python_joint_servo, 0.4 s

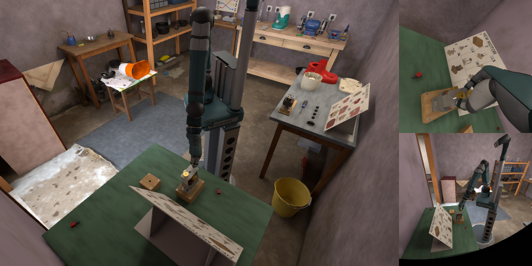R joints -60 11 138 -7 -13, 273 377 185, 13 -4 -99, 34 94 1, 9, tips 16 30 124, 16 62 126, 6 45 63. Torso joints 709. Base. Camera 508 912 883, -33 -67 -67, -91 42 2
arm.servo_j([-1.040, 0.196, 2.404, -0.122, -0.227])
arm.gripper.move(0.009)
arm.move_thumb(0.016, 0.030, 0.124)
arm.move_index(0.016, 0.062, 0.126)
arm.move_middle(0.006, 0.045, 0.063)
torso.move(0.709)
base.move(0.000, 0.000, 0.000)

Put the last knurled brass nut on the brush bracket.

arm.servo_j([-1.039, 0.232, 2.401, -0.148, -0.216])
arm.gripper.move(0.000)
arm.move_thumb(0.017, 0.039, 0.122)
arm.move_index(0.017, 0.053, 0.123)
